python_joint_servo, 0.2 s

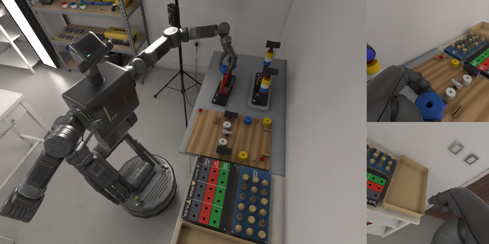R joints 98 64 -48 115 -95 109 -134, 380 -305 450, 0 0 -100, 100 0 0, 96, tips 15 -12 123, 21 106 124, 4 106 125, -13 107 122, -28 104 102. L joints 50 92 -43 62 136 -82 -25, 361 578 297, -7 -58 -81, -99 13 -1, 38, tips 16 -19 124, 24 -72 125, 6 -72 125, -10 -43 56, -22 -42 51. Torso joints 381. Base. Camera 743 -402 1126, -36 50 -79, 84 54 -5
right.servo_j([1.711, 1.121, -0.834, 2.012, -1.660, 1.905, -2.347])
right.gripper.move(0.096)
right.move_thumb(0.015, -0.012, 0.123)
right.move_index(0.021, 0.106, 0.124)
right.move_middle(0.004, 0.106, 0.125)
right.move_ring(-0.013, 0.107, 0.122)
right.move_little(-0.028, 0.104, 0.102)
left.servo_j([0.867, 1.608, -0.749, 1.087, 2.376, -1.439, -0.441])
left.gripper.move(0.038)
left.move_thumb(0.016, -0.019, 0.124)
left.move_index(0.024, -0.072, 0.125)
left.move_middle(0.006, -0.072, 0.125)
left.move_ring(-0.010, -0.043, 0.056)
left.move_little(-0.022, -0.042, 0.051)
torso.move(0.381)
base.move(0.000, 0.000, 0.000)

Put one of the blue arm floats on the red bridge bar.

left.servo_j([0.849, 1.599, -0.769, 1.066, 2.390, -1.455, -0.498])
left.gripper.move(0.023)
left.move_thumb(0.016, -0.045, 0.118)
left.move_index(0.022, -0.059, 0.122)
left.move_middle(0.006, -0.059, 0.121)
left.move_ring(-0.010, -0.043, 0.055)
